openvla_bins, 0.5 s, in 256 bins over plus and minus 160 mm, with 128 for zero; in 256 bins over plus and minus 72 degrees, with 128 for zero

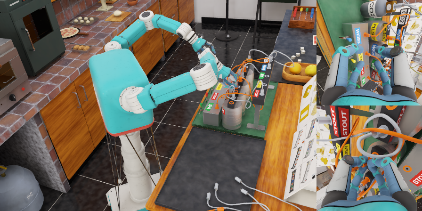R 391 -102 1641, 70 65 29, -35 -4 94, 5, tips 0 -13 122, 3 0 117, 0 6 118, -16 0 123. L 306 -290 1855, 75 64 16, 66 -76 -3, 36, tips 0 25 123, 25 0 123, 0 -25 123, -25 0 123. Base. Camera 1138, -11 -80 -59

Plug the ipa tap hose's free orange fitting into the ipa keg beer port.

128 137 133 128 128 129 0 128 128 128 128 128 128 128 128 128 128 128 128 128 128 128 128 128 128 73 128 128 128 128 128 128 128 128 128 128 128 128 128 128 128
